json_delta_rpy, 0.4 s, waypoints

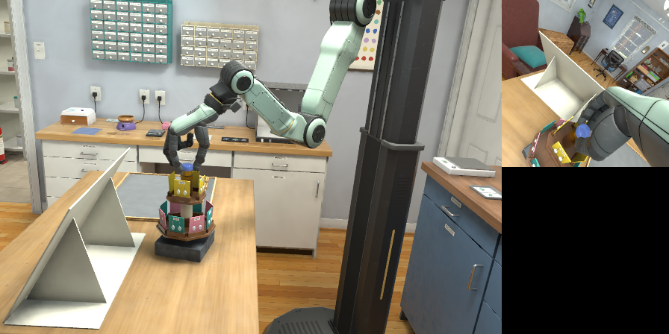R 590 255 249, 0 0 -100, 100 -2 0, 23, tips 18 33 149, 31 74 151, 8 75 150, -13 49 72. Base. Camera 639 1330 601, -19 -93 -31, -98 18 6

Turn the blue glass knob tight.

{"arm": {"position": {"x": 0.3, "y": -0.3, "z": -0.2}, "rotation": {"roll": -0.2, "pitch": -0.3, "yaw": -28.4}, "grip": 0.07, "thumb": {"thumb_x": 1.0, "thumb_y": 1.8, "thumb_z": -0.5}, "index": {"index_x": 0.0, "index_y": -1.1, "index_z": -0.5}, "middle": {"middle_x": 0.0, "middle_y": -0.6, "middle_z": -0.5}, "ring": {"ring_x": 0.0, "ring_y": 0.3, "ring_z": -2.0}}}
